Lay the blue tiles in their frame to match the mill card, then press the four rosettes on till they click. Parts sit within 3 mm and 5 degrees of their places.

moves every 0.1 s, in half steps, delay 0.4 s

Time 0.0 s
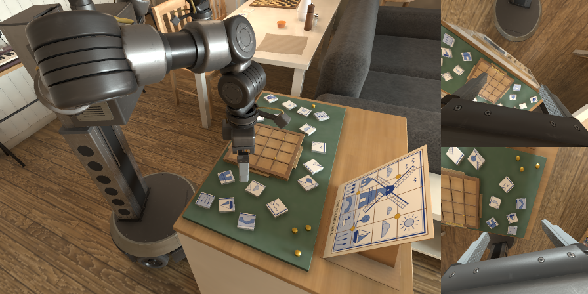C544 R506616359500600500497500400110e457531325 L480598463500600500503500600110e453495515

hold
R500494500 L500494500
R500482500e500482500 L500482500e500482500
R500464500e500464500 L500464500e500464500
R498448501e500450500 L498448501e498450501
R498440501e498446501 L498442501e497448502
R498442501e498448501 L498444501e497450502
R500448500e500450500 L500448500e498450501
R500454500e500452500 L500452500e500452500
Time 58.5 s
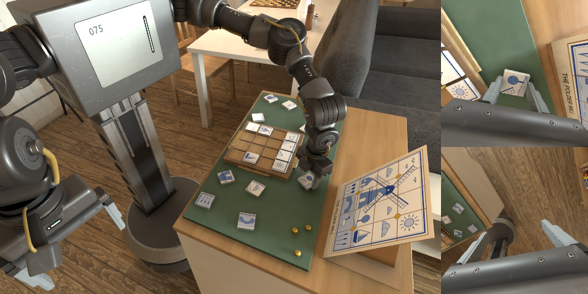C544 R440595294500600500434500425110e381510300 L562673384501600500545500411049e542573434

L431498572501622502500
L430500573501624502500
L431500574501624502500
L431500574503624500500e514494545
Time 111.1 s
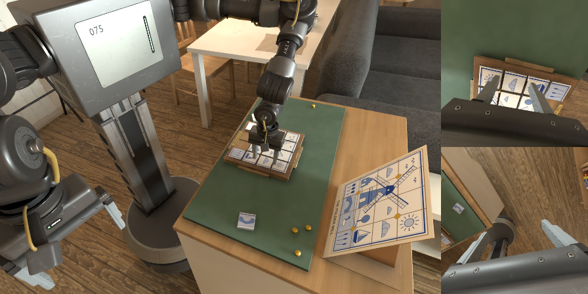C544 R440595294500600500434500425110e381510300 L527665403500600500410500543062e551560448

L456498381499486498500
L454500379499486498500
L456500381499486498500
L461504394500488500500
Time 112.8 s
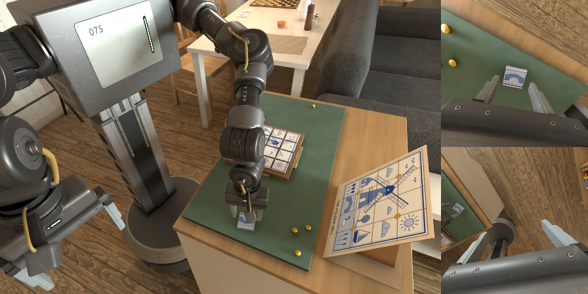C544 R440595294500600500434500425110e381510300 L508667349500600500402500522062e514569403

L503512500
L500506500
hold
hold
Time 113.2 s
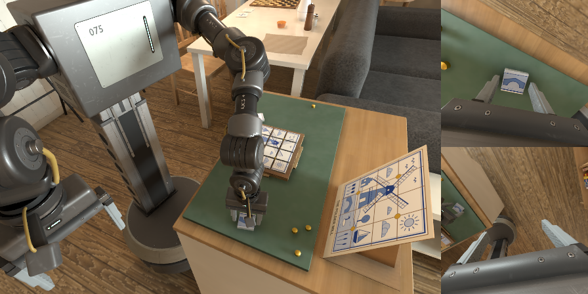C544 R440595294500600500434500425110e381510300 L508674349500600500402500522062e512573403

L500498500500500500476
hold
hold
hold
hold
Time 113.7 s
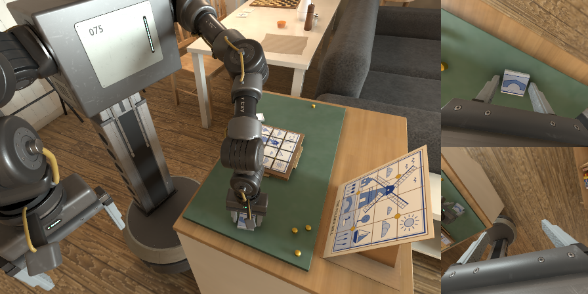C544 R440595294500600500434500425110e381510300 L508675349500600500402500522062e511574403

hold
hold
hold
L500488500
L501476504
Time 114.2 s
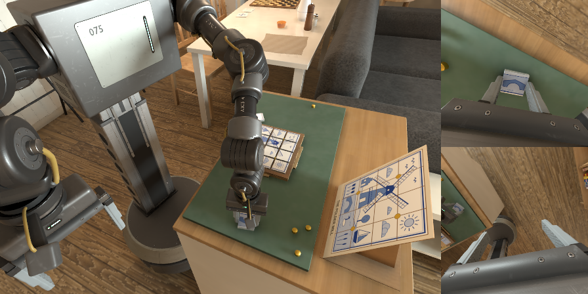C544 R440595294500600500434500425110e381510300 L508675349500600500402500522049e512574403

L502462519500492500500
L504458542500484500500
L507462570500472500500
L510470597500462500500
L512482619501452502500
L512492633501446502500
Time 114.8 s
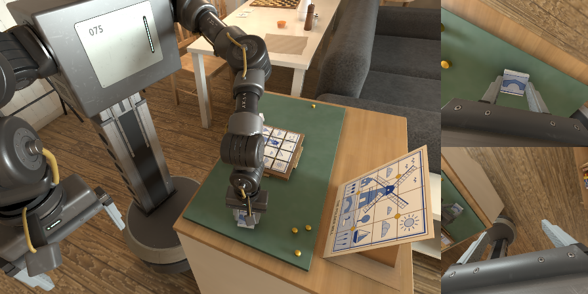C544 R440595294500600500434500425110e381510300 L508671350500600500402500520049e514572404

L511500642501444502500e580510603
L511502642501444502500
L511500642503444500500
L512502643503444500500
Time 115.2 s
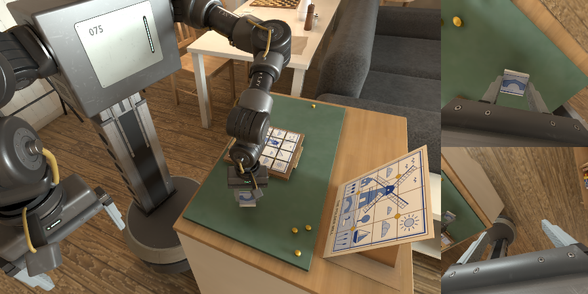C544 R440595294500600500434500425110e381510300 L509665366500600499400500498049e530568417

L511500642501444502500
L512502643501442502500
L513500640500442500500
L512500639502444499500e527500620
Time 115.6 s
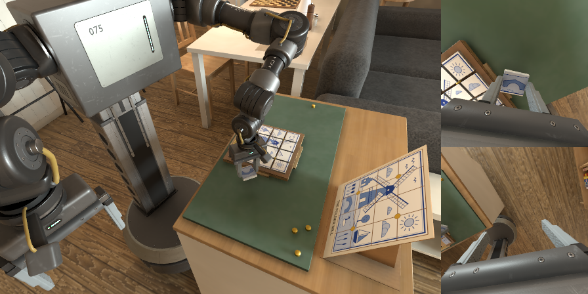C544 R440595294500600500434500425110e381510300 L512665393500600499408500462049e545570437

L511500624500450500500e518496614
L509500606501458502500
L506504578501468502500
L504506555503478500500
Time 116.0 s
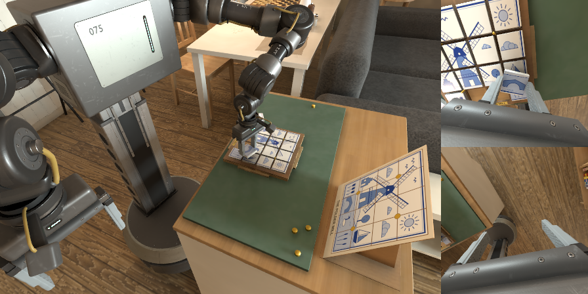C544 R440595294500600500434500425110e381510300 L514665419500600499428500431049e553573460

L503508530502488499500
L501506514500494500500
L501502504
hold
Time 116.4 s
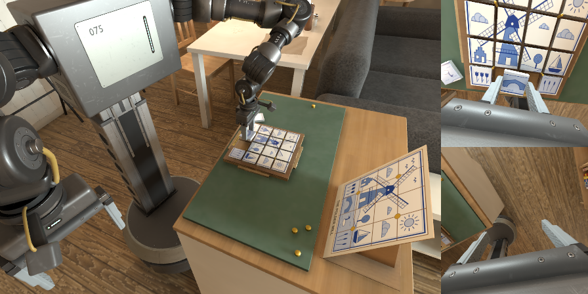C544 R440595294500600500434500425110e381510300 L516665440500600499451499413049e555572480

hold
L500500500
hold
hold
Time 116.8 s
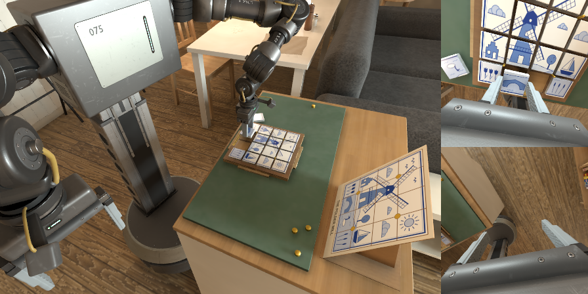C544 R440595294500600500434500425110e381510300 L516666444500600500456500410049e555573485

L503510500
L503518500
L503524500
L500520500
L500514500
L500508500500500500510
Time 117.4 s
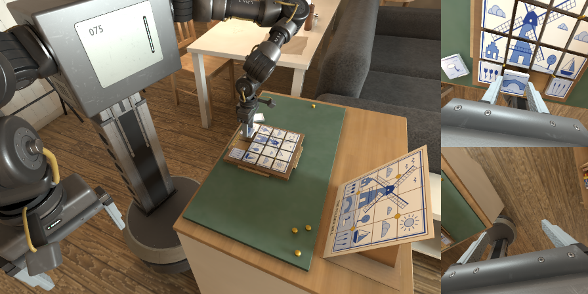C544 R440595294500600500434500425110e381510300 L516667444500600500456500410049e555573485

L500504500500500500508
hold
hold
hold
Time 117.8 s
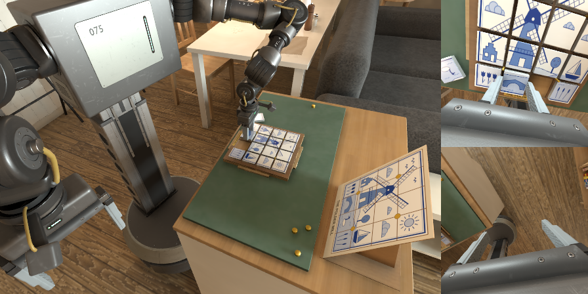C544 R440595294500600500434500425110e381510300 L517671444500600500456500410049e554576485

hold
L500488500
L501476504500504500505
L506466515500514500500
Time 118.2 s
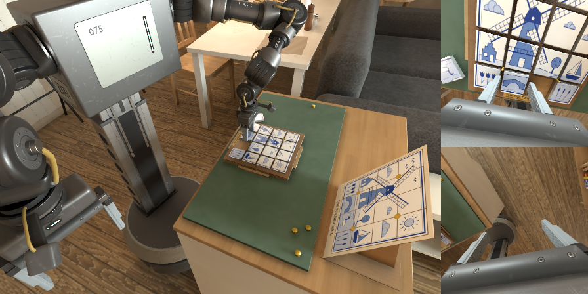C544 R440595294500600500434500425110e381510300 L517671444500600500456500410057e554576485

L512468533500530500500
L523478558500552500500
L532492579500572500500
L540498600500588500500
L544500609500596500500e462474646
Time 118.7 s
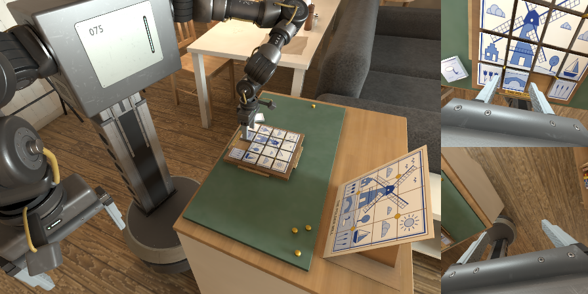C544 R440595294500600500434500425110e381510300 L517668445500600500453500412062e555574486

L540504603500592500500e458472634
L533508588500580500500e458476604
L524510562500558500500
L517510540500538500500
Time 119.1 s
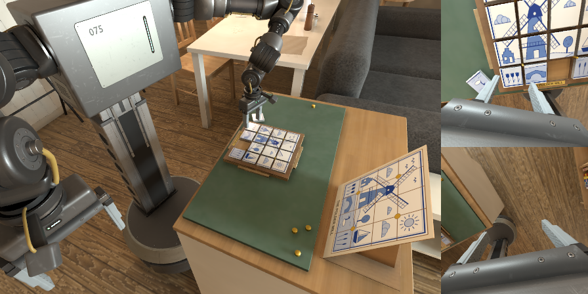C544 R440595294500600500434500425110e381510300 L522665458500600500421500438062e553570505

L509508518500520500500
L504504509500510500500
L501502502
L500500500
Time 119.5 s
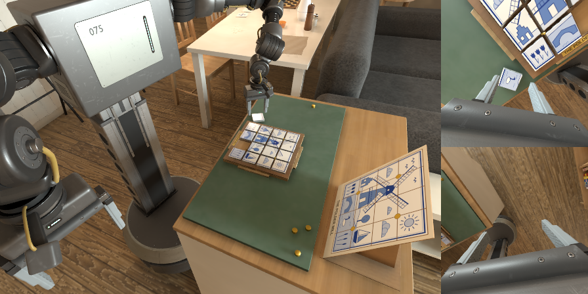C544 R440595294500600500434500425110e381510300 L529666476500600500401500485062e545565526

hold
hold
L500514500
L498530501
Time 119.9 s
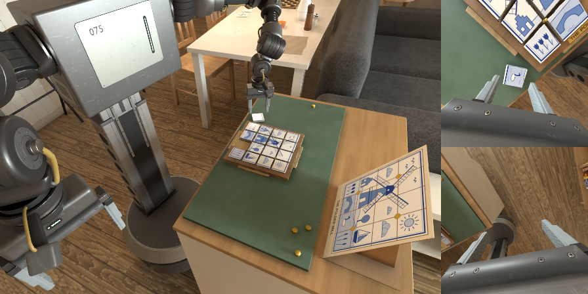C544 R440595294500600500434500425110e381510300 L530667478500600500400500495062e543565529

L498538501
L498534501
L500524500
L500514500
hold
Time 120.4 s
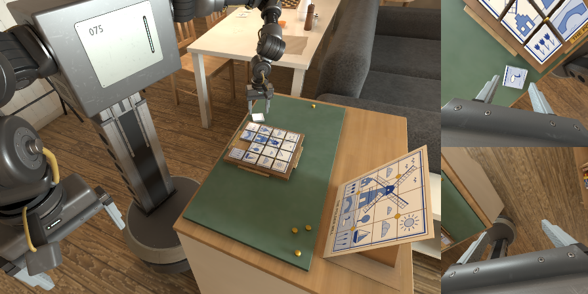C544 R440595294500600500434500425110e381510300 L530670478500600500400500495062e544566528

hold
hold
L500500500500500500476
hold
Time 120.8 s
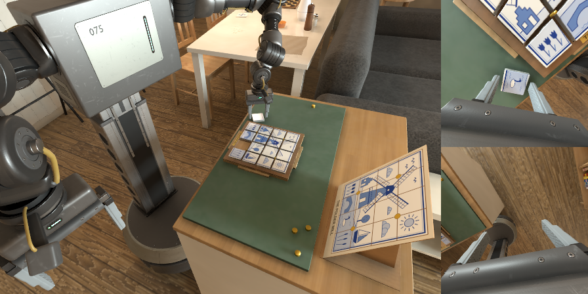C544 R440595294500600500434500425110e381510300 L530675478500600500400500495062e544569527

hold
hold
hold
hold
hold
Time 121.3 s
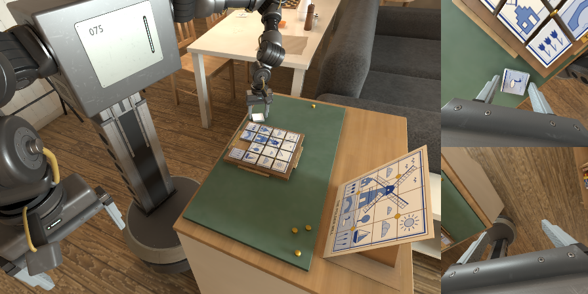C544 R440595294500600500434500425110e381510300 L530675478500600500400500495054e544569527

hold
L500486500
L499474498500498500500
L496462491500486500500
L491460482500468500500
L486462465500444500500
L480470453500426500500
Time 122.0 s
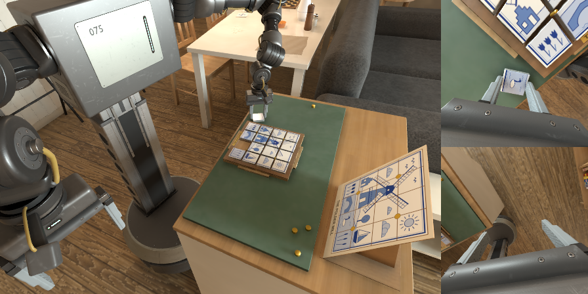C544 R440595294500600500434500425110e381510300 L530674478500600500400500495049e544569527

L474482442500408500500e532506429
L471492434500396500500e536508411
L471498432500388500500
L471500432501386502500
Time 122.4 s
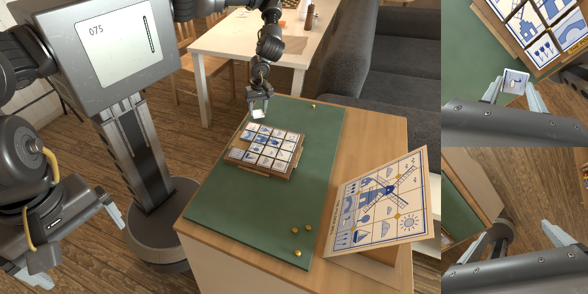C544 R440595294500600500434500425110e381510300 L529668476500600500402500482049e545566526

L471500432501386502500
L468500431500386500500
L470500433500388500500
L470500433500388500500e506510398
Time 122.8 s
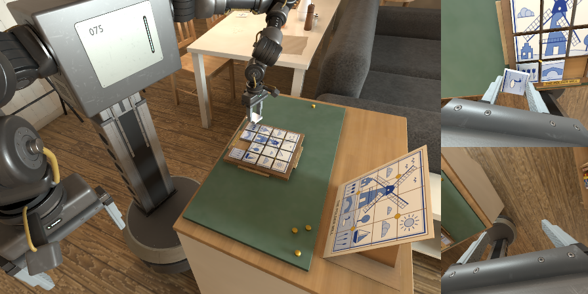C544 R440595294500600500434500425110e381510300 L524665463500600500436500423049e551568511

L471500432500386500500e504506399
L471500432500388500500e498506401
L472500439500398500500e497502412
L477502450500414500500e496490421
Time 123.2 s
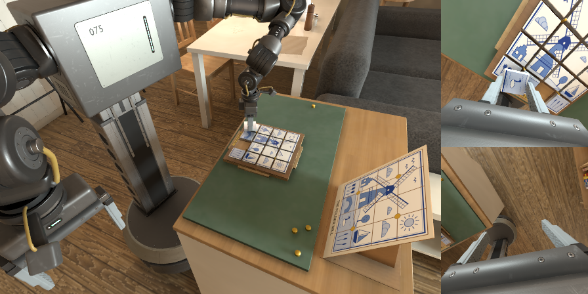C544 R440595294500600500434500425110e381510300 L518665451500600500504500400049e555572493

L482506463500436500500e496492441
L488508474500456500500e497494460
L492506486498474501500e495504484
L497504492498486501500
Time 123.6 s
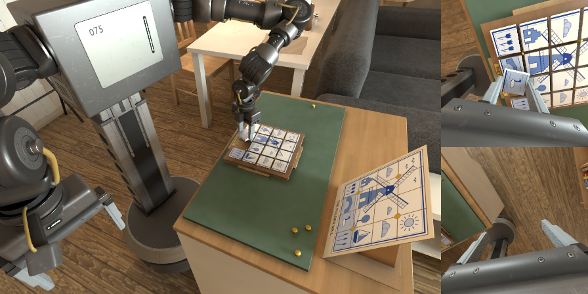C544 R440595294500600500434500425110e381510300 L513665438500600500568500427049e555573475

hold
L500500500500498500500
hold
hold
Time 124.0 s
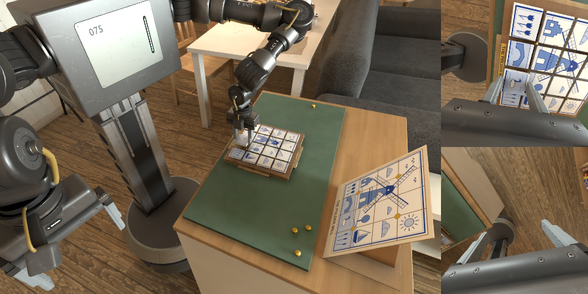C544 R440595294500600500434500425110e381510300 L510666432500600500588500453049e554572466

hold
L500508500
L498516501
L498522501
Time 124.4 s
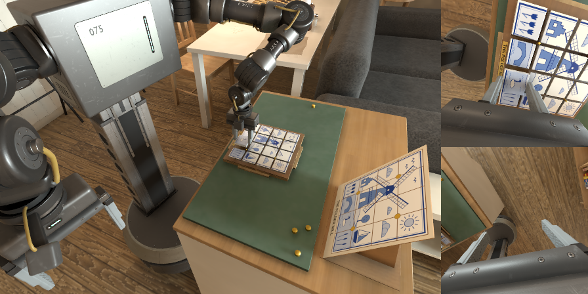C544 R440595294500600500434500425110e381510300 L510667432500600500590500456049e554572466

L500520500
L500514500
L500508500500500500510
L500502500500498500508
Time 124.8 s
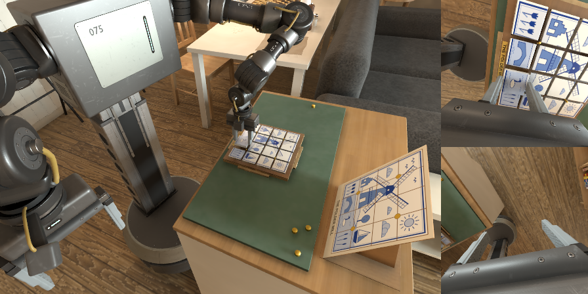C544 R440595294500600500434500425110e381510300 L510668432500600500590500456049e554573466

hold
L500500500500500500500
hold
hold
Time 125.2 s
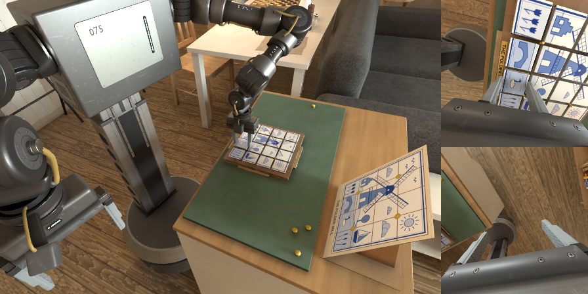C544 R440595294500600500434500425110e381510300 L510671432500600500590500456049e553576466

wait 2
L500488500
L502476503500500500477
L516466511
L530470523
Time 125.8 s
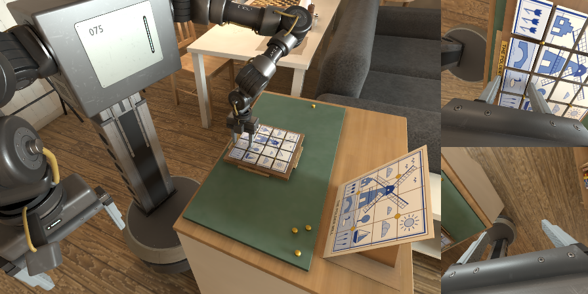C544 R440595294500600500434500425110e381510300 L510671432500600500590500456057e553576466

L554480539
L575492556
L594498569e505470626
L608500577
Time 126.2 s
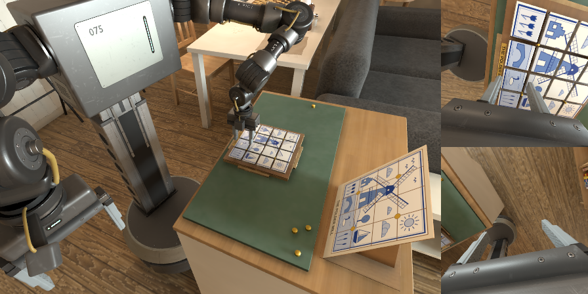C544 R440595294500600500434500425110e381510300 L511667433500600500590500456045e554573467

L612500579
L612500579
L612498579
L613500580
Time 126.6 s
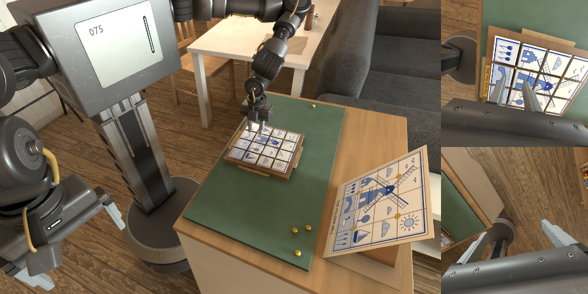C544 R440595294500600500434500425110e381510300 L526665443500600500590500456034e556568485

L611500582e477482570
L613500580e481482554
L613500580e484486539
L612500579e491496524
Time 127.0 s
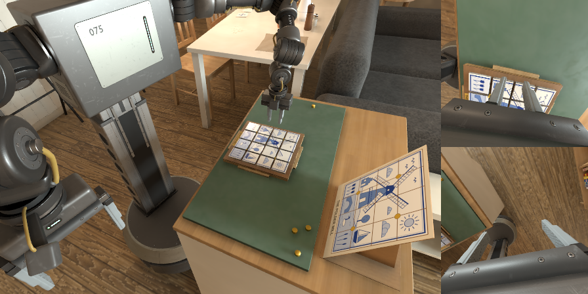C544 R440595294500600500434500425110e381510300 L547665458500600500590500456034e553564508

L612500579e496496511
L612500579
L598500571
L584506562
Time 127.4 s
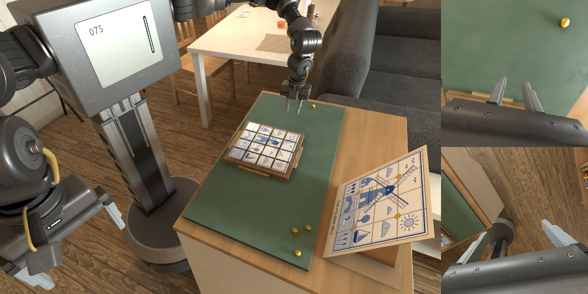C544 R440595294500600500434500425110e381510300 L568665474499600500590500456034e549561519

L561510544
L544512529
L525510516
L512504509
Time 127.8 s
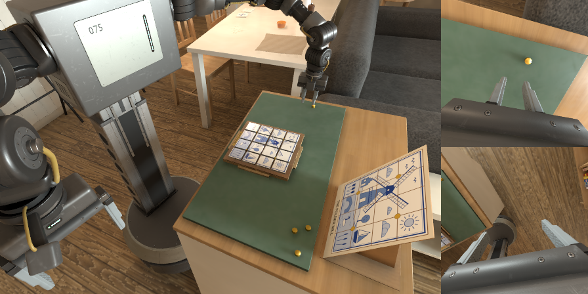C544 R440595294500600500434500425110e381509299 L586665487499600499590500456034e548560520

L504500502
hold
L500500500
hold
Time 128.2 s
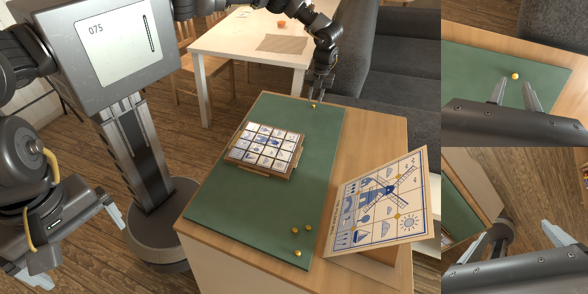C544 R440595294500600500434500425110e381509299 L596667494500600500590500456034e550563516

hold
L500516500
L500534500
L500544500
L501538502
L501526502
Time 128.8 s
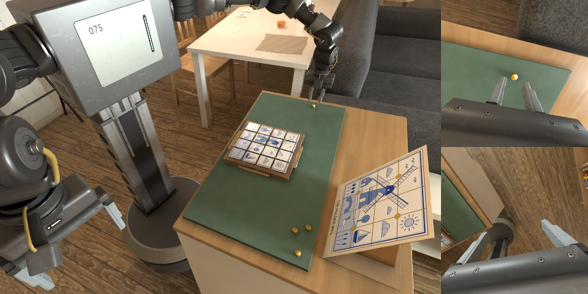C544 R440595294500600500434500425110e381509299 L596667494500600500590500456034e550563516

L498516501
hold
hold
hold
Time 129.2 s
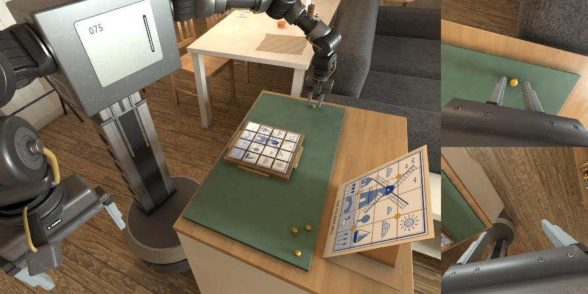C544 R440595294500600500434500425110e381509299 L596675494500600500590500456034e550567513

L500500500500500500474
hold
hold
hold
hold
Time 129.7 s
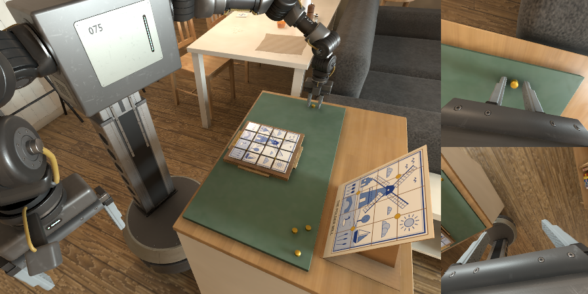C544 R440595294500600500434500425110e381509299 L596676494500600500590500456034e550568513

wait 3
L500486500
L497474500
L484462489
L466460478
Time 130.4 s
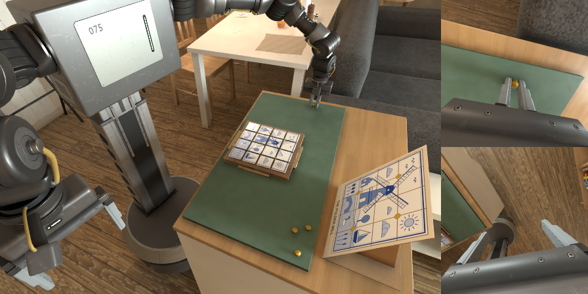C544 R440595294500600500434500425110e381509299 L596676494500600500590500456015e550568513

L440458460e489468538
L418460447e488466537
L397474432
L385488426
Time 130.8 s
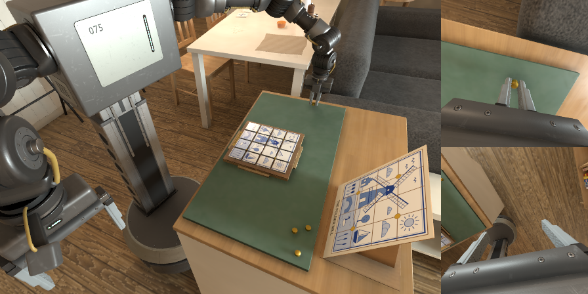C544 R440595294500600500434500425110e381509299 L594671493500600500590500456015e550566515

L378498421
L378500421
L377500420
L377500420e522508446
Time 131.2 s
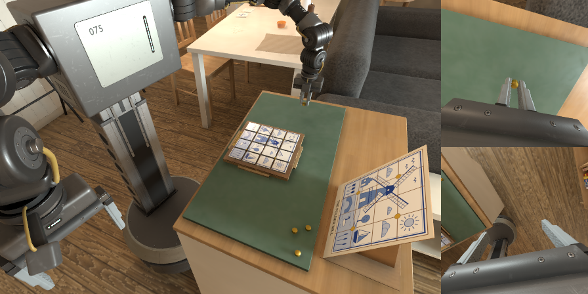C544 R440595294500600500434500425110e381510300 L579665482501600500590499456015e548560522

L377500422
L380500423
L390500430
L407498440
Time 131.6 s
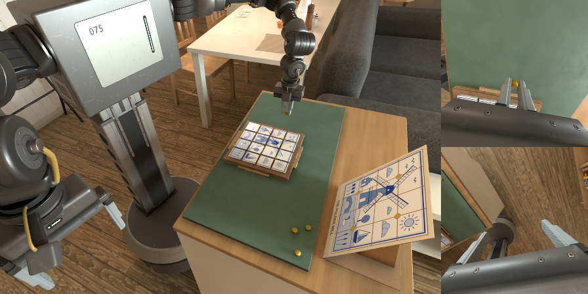C544 R440595294500600500434500425110e381510300 L556665468501600500590499456015e549562519

L434496455
L453496470
L474496485
L487498492
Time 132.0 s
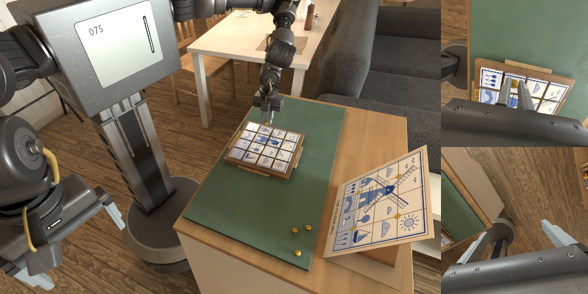C544 R440595294500600500434500425110e381510300 L534665453500600500590499456015e553565505

L495500496
hold
hold
hold
